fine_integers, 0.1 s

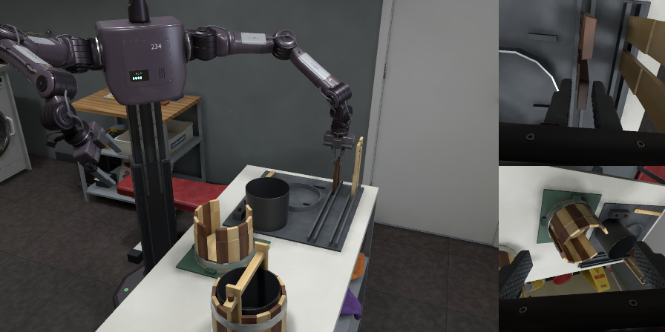R 537 -185 1216, -18 53 -82, -86 32 40, 110. L 342 663 973, 0 0 -100, 69 72 0, 21. Base. Camera 1727 -247 1778, -83 32 -45, 37 93 -1
53703,-18457,121632,-15325,24374,8690,11000,34204,66329,97289,11722,29109,-10,2135,0,0,0

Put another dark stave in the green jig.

53687,-18478,121636,-15327,24371,8689,11000,34202,66279,96062,11725,29114,-29,0,-2,10,-1
